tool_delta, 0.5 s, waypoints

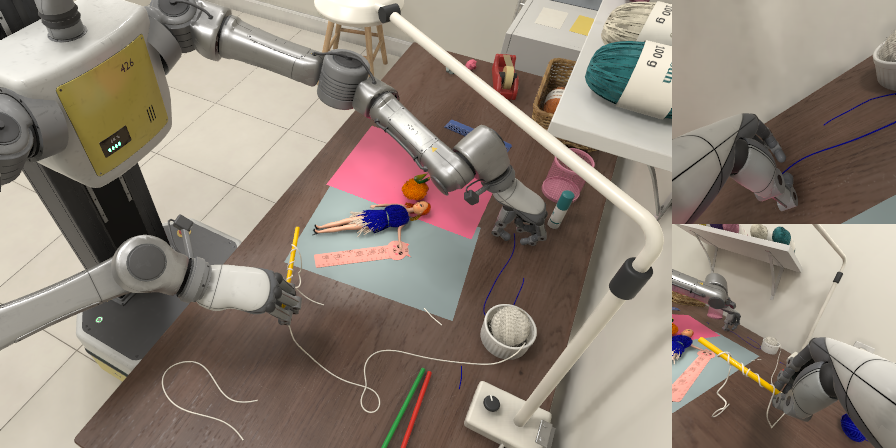R -86 705 438, 37 91 19, 92 -33 -23, 3, tips 17 41 134, 25 60 135, 7 61 135, -11 56 132. L 380 826 669, 5 100 -2, -93 5 36, 8, tips 17 -33 122, 18 -69 124, 7 -47 80, -11 -43 71. Camera 833, 0 76 65, 100 0 0

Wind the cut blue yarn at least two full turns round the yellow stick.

R500500500500500500497t495514495i499492497m499494497 L499499505501499499501t500500500i500500501m500500500r500500499
